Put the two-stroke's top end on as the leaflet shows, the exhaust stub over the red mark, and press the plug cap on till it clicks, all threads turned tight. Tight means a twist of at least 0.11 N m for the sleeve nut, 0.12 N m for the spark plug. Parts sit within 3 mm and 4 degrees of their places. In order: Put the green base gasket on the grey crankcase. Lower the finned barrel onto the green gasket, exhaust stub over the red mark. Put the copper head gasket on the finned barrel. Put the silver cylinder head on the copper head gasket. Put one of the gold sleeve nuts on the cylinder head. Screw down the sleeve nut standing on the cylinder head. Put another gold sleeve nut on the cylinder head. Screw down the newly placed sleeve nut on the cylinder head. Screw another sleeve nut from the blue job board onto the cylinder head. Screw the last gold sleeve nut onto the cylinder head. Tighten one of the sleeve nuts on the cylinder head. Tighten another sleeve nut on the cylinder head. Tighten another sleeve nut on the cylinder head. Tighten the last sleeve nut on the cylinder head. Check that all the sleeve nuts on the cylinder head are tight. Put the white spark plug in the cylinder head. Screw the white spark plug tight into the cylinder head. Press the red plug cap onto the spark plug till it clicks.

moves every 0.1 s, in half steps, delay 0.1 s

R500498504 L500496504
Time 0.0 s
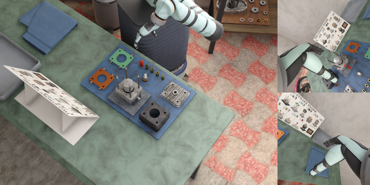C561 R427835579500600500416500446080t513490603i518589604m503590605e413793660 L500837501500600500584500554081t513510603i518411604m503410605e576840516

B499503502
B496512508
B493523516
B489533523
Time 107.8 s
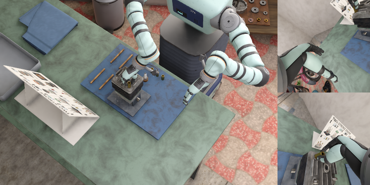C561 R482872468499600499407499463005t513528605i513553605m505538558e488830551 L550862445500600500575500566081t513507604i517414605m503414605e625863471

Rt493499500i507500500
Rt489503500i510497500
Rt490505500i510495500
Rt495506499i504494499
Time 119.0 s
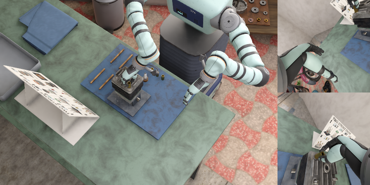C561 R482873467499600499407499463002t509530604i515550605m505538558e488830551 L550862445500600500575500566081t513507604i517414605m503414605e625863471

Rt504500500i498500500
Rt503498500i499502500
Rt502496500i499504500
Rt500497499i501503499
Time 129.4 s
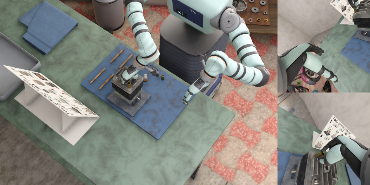C561 R482873467499600499407499463009t512525604i514555605m505538558e488830551 L551862445500600500575500566081t513507604i517414605m503414605e625863471

Rt493506499i507494499
Rt500507500i501493499
Rt505509499i496491498
Rt508510499i495491498
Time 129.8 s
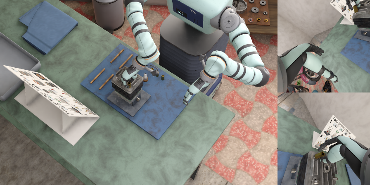C561 R482873467499600499407499463000t503531604i523548605m505538558e488830551 L551862445500600500575500566081t513507604i517414605m503414605e625863471

Rt508506499i496494498
Ri497495498
Rt508506498
Rt508506498i496494497
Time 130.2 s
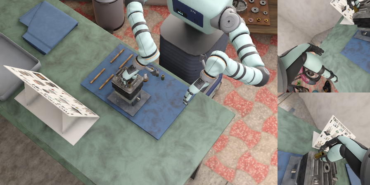C561 R482873467499600499407499463000t505532605i521547605m505538558e488830551 L551862445500600500575500566081t513507604i517414605m503414605e625863471

Rt509507497
Ri496493497
Rt509509497i497493497
Ri498492497
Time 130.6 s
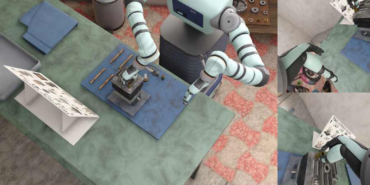C561 R482873467499600499407499463001t508530604i516550605m505538558e488830551 L550862445500600500575500566081t513507604i517414605m503414605e625863471

hold
Rt504508498i500493498
Rt504501499i499499499
Rt503496500i498504500
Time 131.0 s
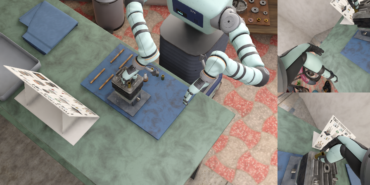C561 R482873467499600499407499463002t510529604i514551605m505538558e488830551 L550862445500600500575500566081t513507604i517414605m503414605e625863471

Rt503496500i498504500
Ri499503500
Rt500498500i500502500
Ri501501500
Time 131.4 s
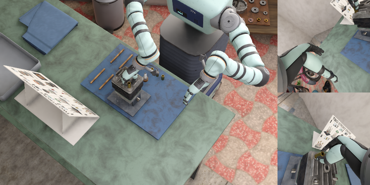C561 R482873467499600499407499463009t513525604i513555605m505538558e488830551 L551862445500600500575500566081t513507604i517414605m503414605e625863471

Rt500501500i500499500
Rt500499500i500499500m500500501
Rm500500502
hold
R500492504t500495500i500504500
R500478504t500495500i500505500m500500501
R500462506
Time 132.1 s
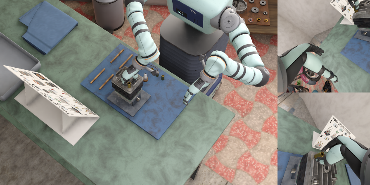C561 R482872467499600499407499463012t513522604i513556605m505538560e489830551 L550862445500600500575500566081t513507604i517414605m503414605e625863471

R502444510
R508438520m500499501
R524452546
R542470570
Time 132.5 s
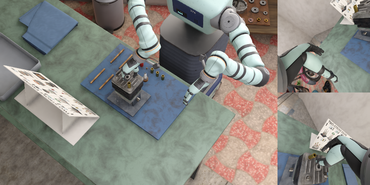C561 R483861470499600499407499463016t513520604i513560605m505537561e491825553 L551862445500600500575500566081t513507604i517414605m503414605e625863471

R550484588m500499501
R553496594e466464546
R555500594e472472540
R555502594
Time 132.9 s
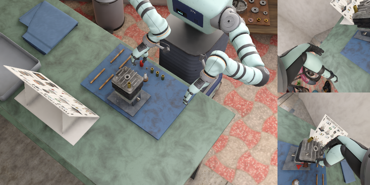C561 R496859491498600498407498463016t513519604i513560605m506536562e482812567 L550862445500600500575500566081t513507604i517414605m503414605e625863471

R555504594
R554514590
R546536582
R536562568
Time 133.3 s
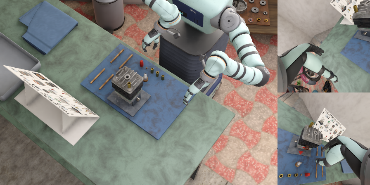C561 R508863510498600498407498463016t513519604i513560605m506536563e479808573 L551862445500600500575500566081t513507604i517414605m503414605e625863471

R520584546
R508598524e478554464
R500604512502500498500
R496604508502500498500
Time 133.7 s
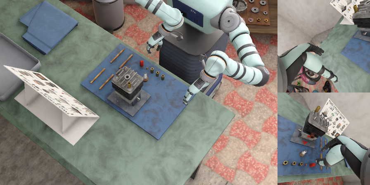C561 R510884516499600499407499463016t513519604i513560605m506536563e475818566 L550862445500600501575500566081t513507604i517414605m503414605e625863470

R496600508
R498596508
R496582506
R496564506e492550478
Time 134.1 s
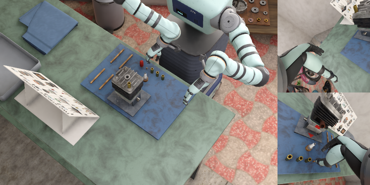C561 R509906517499600500407499463016t513519604i513560605m506536563e474830559 L551862445500600500575500566081t513507604i517414605m503414605e625863471

R498544506
R498526504
hold
R500500504
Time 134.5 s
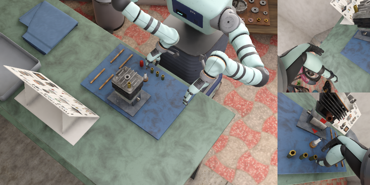C561 R509913518499600500407499463016t513519604i513560605m506536563e473835557 L550862445500600500575500566081t513507604i517414605m503414605e625863470

hold
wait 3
R500496502
hold
R500498502
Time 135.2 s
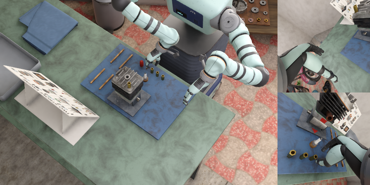C561 R509913518499600500407499463016t513519604i513560605m506536563e473835557 L551862445500600500575500566081t513507604i517414605m503414605e625863470

hold
hold
R498508502
R498518504500500498500
R498526504
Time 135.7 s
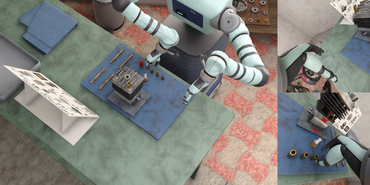C561 R509915517500600500407500463016t513519604i513560605m506536563e473836557 L551862445500600500575500566081t513507604i517414605m503414605e625863470

R498530502
R498526502
R500516502
hold
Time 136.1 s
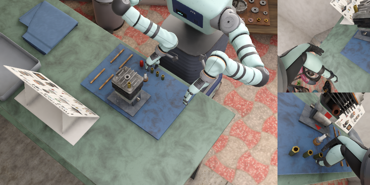C561 R509922517500600500407500463016t513519604i513560605m506536563e473841555 L550862445500600500575500566081t513507604i517414605m503414605e625863470

hold
hold
Rt500505500i500496500
hold
Ri500496500
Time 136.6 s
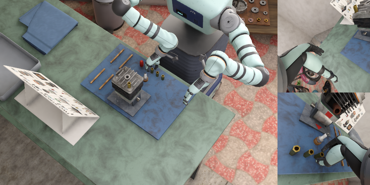C561 R509922517500600500407500463013t513521604i513558605m506536562e473841555 L551862445500600500575500566081t513507604i517414605m503414605e625863470

Rt500504500i500496500
Rt500503500i500496500
Rt500504500i500495500
Rt499504500i500495500
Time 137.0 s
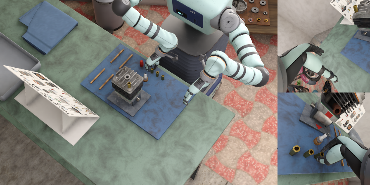C561 R509922517500600500407500463005t513526604i513552605m506536562e473841555 L551862445500600500575500566081t513507604i517414605m503414605e625863470

Rt499504500i500495500
Rt500502499i500498499
Rt501506498i501494498m500500498
Rt502510496i502491496m500500497
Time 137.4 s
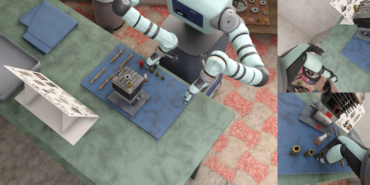C561 R509922517500600500407500463004t513527605i513551606m506536562e473841555 L551862445500600500575500566081t513507604i517414605m503414605e625863470

Ri502490497
Rt501510497i502490497m500500497
Ri501490497m500500497
hold
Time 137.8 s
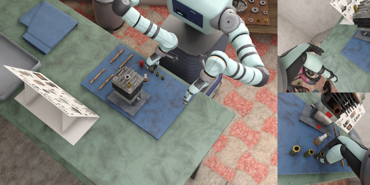C561 R509922517500600500407500463002t513528604i514550605m506536559e473841555 L550862445500600500575500566081t513507604i517414605m503414605e625863470

Rm500500497
hold
R500494504
R500482504m500500498
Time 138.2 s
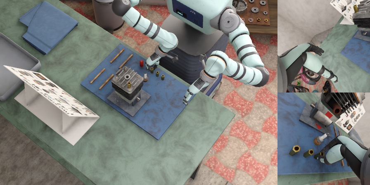C561 R509922518500600500407500463002t513528604i513550605m506536556e473841555 L551862445500600500575500566081t513507604i517414605m503414605e625863470

R500464502
R498442500
R496426500m500501499
R492412498e490454530
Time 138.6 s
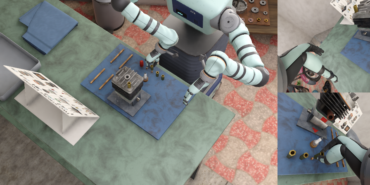C561 R508912517500600500407500463002t513528604i513550605m506537554e473836557 L550862445500600500575500566081t513507604i517414605m503414605e625863470

R488402496
R486398496
R488398496
R488398494
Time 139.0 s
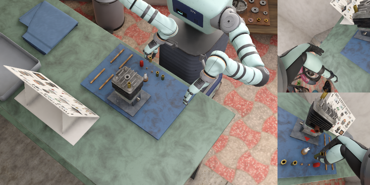C561 R506888516500600500407500463003t513528604i513550605m506537553e471820567 L550862445500600500575500566081t513507604i517414605m503414605e625863471

R486400494
R482400490
R474406482
R458422468
